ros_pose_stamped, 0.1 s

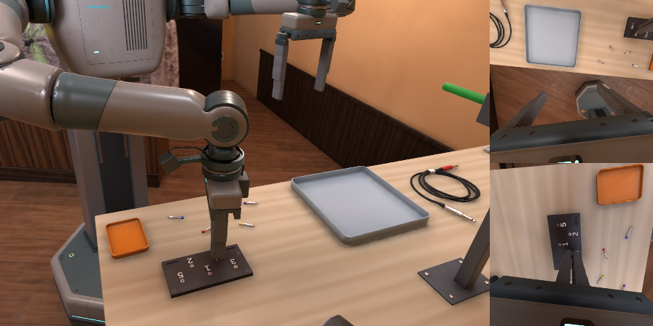R 697 -54 35, 0 0 -100, -90 44 0, 5. L 538 271 245, 0 0 -100, 0 -100 0, 128. Camera 1105 -337 499, -68 55 -49, 60 80 7
right_pose: {position: {x: 0.6974, y: -0.0542, z: 0.0345}, orientation: {x: 0.527, y: -0.850, z: 0.001, w: 0.002}}
right_gripper: {position: 0.0049}
left_pose: {position: {x: 0.5382, y: 0.2714, z: 0.2454}, orientation: {x: 1.000, y: 0.002, z: -0.002, w: 0.001}}
left_gripper: {position: 0.1280}

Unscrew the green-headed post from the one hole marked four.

right_pose: {position: {x: 0.6975, y: -0.0528, z: 0.0373}, orientation: {x: 0.752, y: -0.659, z: 0.001, w: 0.003}}
right_gripper: {position: 0.0000}
left_pose: {position: {x: 0.5378, y: 0.2714, z: 0.2456}, orientation: {x: 1.000, y: 0.002, z: -0.001, w: 0.001}}
